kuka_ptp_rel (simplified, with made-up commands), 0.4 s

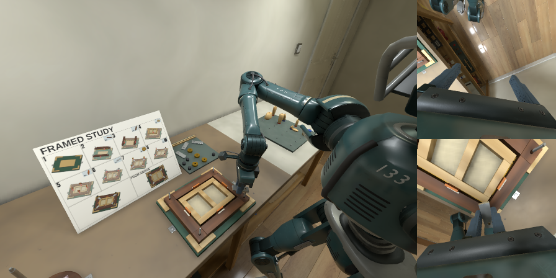R joints 102 46 -115 133 -99 76 92, 321 -168 892, 4 -6 -100, -8 -100 6, 21. L joints -19 123 29 124 119 -78 44, 349 290 1057, 0 0 -100, 0 100 0, 110. Torso joints 381. Base. Camera 482 296 1432, -6 -82 -57, -100 3 6

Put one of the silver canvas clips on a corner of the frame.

R: PTP_REL {A1 -0.33, A2 0.29, A3 -0.23, A4 0.67, A5 -1.06, A6 -0.46, A7 0.16}
R: GRIP(9.7)
